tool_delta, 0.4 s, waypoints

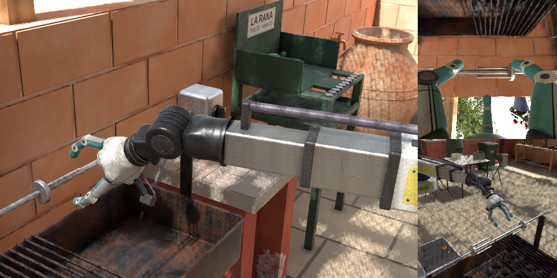R -218 511 942, -68 61 42, -71 -40 -57, 97, tips 0 -56 146, 49 28 146, -49 28 147. Camera 1580, 1 41 91, 100 -4 0

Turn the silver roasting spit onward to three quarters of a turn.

R541473436501502499530t500484500i514508500m486509500
